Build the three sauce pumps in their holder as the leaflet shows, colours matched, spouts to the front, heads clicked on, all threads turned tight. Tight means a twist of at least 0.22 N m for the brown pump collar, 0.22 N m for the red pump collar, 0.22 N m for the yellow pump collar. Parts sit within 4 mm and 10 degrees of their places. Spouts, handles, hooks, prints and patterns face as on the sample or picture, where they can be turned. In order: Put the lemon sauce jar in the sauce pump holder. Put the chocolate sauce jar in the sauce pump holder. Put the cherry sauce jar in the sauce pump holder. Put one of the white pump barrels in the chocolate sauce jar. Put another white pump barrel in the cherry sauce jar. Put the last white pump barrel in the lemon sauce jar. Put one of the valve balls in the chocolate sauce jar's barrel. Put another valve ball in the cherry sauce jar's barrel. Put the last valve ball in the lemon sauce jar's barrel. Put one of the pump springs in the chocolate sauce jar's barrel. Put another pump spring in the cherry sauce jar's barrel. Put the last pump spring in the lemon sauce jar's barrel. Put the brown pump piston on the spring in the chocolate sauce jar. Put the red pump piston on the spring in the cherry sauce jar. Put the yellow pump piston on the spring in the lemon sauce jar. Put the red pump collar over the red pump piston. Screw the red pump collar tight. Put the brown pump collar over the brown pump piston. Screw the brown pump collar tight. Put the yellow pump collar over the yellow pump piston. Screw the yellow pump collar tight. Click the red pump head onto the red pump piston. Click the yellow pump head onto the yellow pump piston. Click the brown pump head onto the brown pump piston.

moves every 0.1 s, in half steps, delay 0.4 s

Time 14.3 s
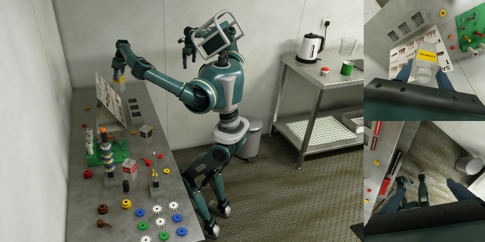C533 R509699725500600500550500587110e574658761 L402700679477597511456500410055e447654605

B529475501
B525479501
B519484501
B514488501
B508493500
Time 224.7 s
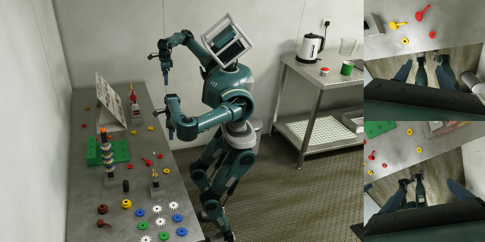C533 R474699664500600500487500599110e505658731 L487741581499600501513499599060e505679508

B511531557
B512534563
B512536568
B512538572
B513538573
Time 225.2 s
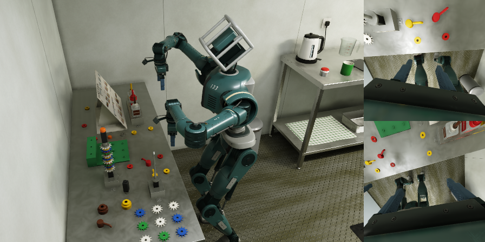C533 R468699645500600499477501597110e491658715 L489741564500600500502500600060e515679493

B513538572
B512536568
B511534563
B510530557
B509525549
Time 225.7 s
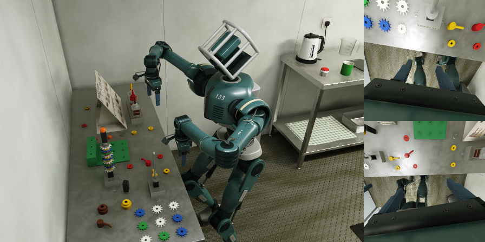C533 R461699600500600500454500589110e466658674 L502741527499600500477500597060e544679465

B508520539
B506515529
B504509517
hold
hold
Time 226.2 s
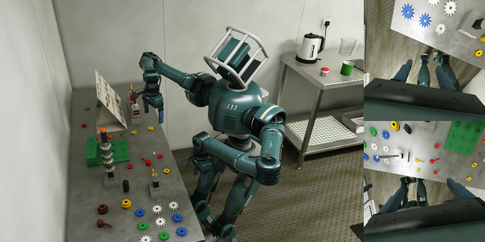C533 R465699560500600500435500576110e454658633 L521741497499600500456499590060e576679446

hold
hold
hold
R499502498502508499460
R496502501502518499460
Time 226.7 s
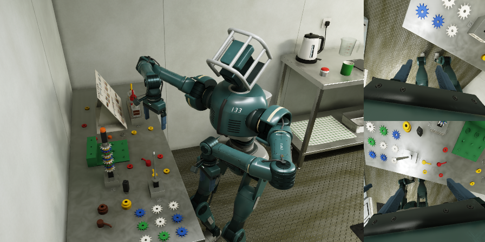C533 R467699550500600500431500573110e452658622 L526741490499600500451500587060e584679442

R494504499503530497460
R493508498505540496464
R491514495505554493500
R485518491504566492500e499500496
R479526484502578490500e497502497
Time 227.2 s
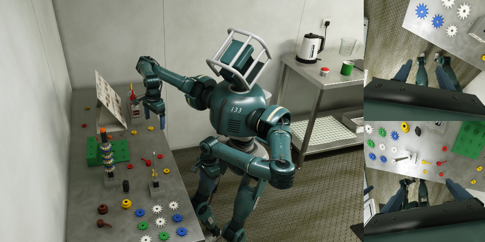C533 R467700550501600500438500578096e452658622 L526741490499600500451500587060e584679442

R474532475501586489500e496504495
R470542465498590488500e494512492
R464548459498592488500e494510489
R462554453496592488500
R460556447492592491500
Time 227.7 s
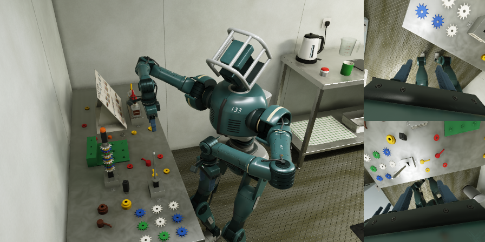C533 R464703548508600502481500598064e451658621 L526741490499600500451500587060e584679442

R455562441491592492500
R452566438489592493500
R450572435488592494500e490512469
R446574433489590496500e491506461
R442576434487590497500
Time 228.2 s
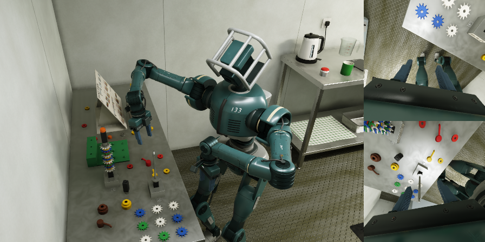C533 R453718535515598487566500575064e449663616 L526741490499600500451500587060e584679442

R438576437487588500500
R435578439487586503500
R433578443490582503500e491532432
R433578449491578505500e495536427
R430578451492576506500e498548422
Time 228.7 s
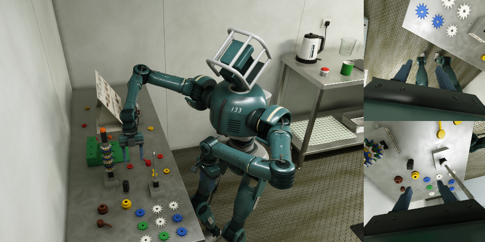C533 R441735520504596471599499512064e447665608 L526741490499600500451500587060e584679442

R429574460493570508500e502556429
R434568469495564507500
R443556477497552505500
R455544482497542505500
R467532488498530504500
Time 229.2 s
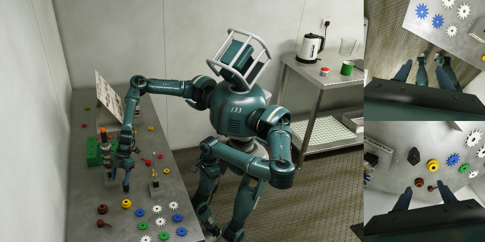C533 R423755506479593470582500442064e445674590 L526741490499600500451500587060e584679442

R478520492500520503500
R489510496
hold
R500500500500500500500
hold
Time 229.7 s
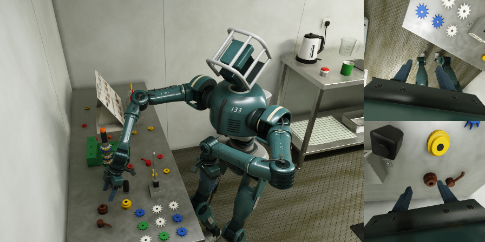C533 R409768500464591480549500413064e448685576 L526741490499600500451500587060e584679442

hold
R500500500
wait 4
R498500501
hold
hold
hold
R497510487
R496520473
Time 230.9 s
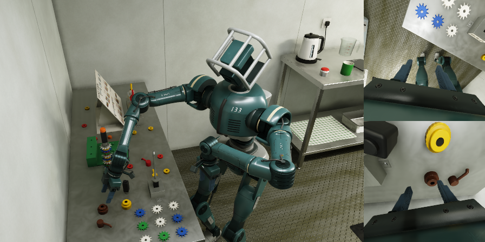C533 R408770500462591481546500411064e448686574 L526741490499600500451500587060e584679442

R495532465
R489538468
R484544477
R483542485
R487532493
R492520496
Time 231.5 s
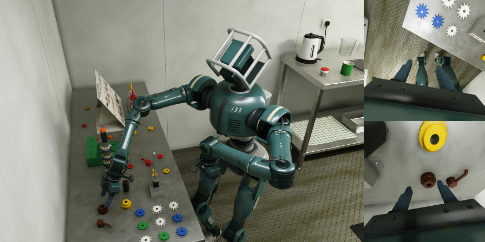C533 R407773495463591481546500411064e451691569 L526741490499600500451500587060e584679442

R494510499
hold
hold
R500500500500500500476
hold
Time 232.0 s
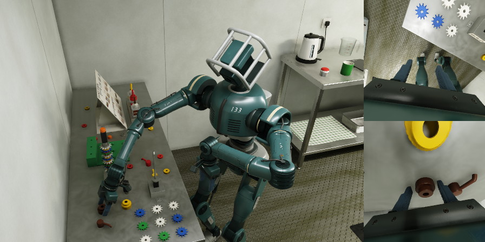C533 R404782492463591481546500411064e456700562 L526741490499600500451500587060e584679442

hold
hold
hold
hold
R500496500
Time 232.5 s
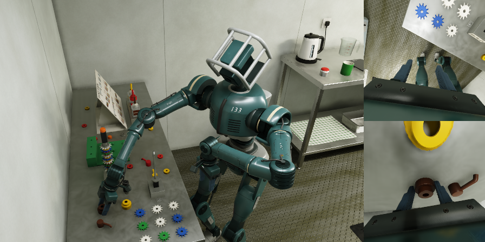C533 R403783491463591481546500411047e456701562 L526741490499600500451500587060e584679442

R501478502500500500490
R505454506500498500500
R519432521500492500500
R539422538500486500500
R555420558500480500500e462412593 Le502500499
R565428568499476498500e471418601
R569436576500476497500e480436606
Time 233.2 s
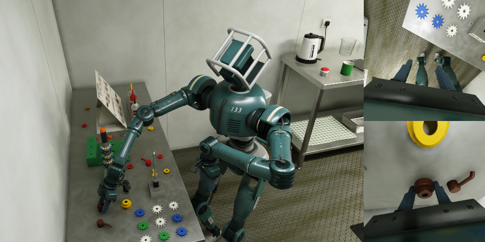C533 R404778492463591481546500411046e454697564 L526741490499600500451500587060e584679442

R566444578502476499500e487466608
R562450583502476499500e494482620
R557456590500476500500
R552460597500476500500
R546466602502478499500
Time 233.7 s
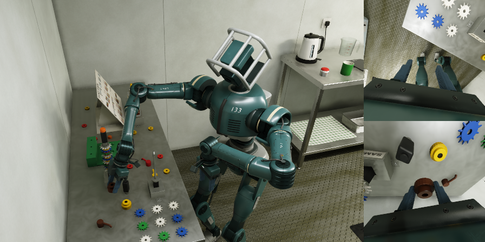C533 R417760506466590474560500420046e445677587 L526741490499600500451500587060e584679442

R537470603502478499500
R530474610500478500500
R524478612500480500500
R518482614502482499500
R512484614502482499500
